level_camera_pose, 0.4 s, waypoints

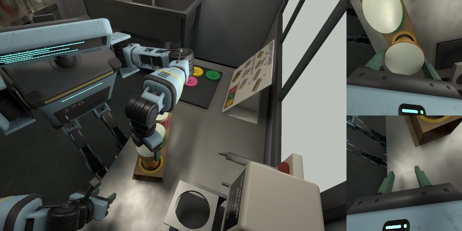R -221 679 195, 14 82 56, 97 0 -24, 55. L -70 581 327, 1 100 0, 69 0 -73, 89. Base. Camera 751, 3 77 64, 100 -3 0
R445670299514582556597500476055 L482645332501600500569500427089 B500500500

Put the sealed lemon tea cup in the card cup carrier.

L482658332501600500569500427080
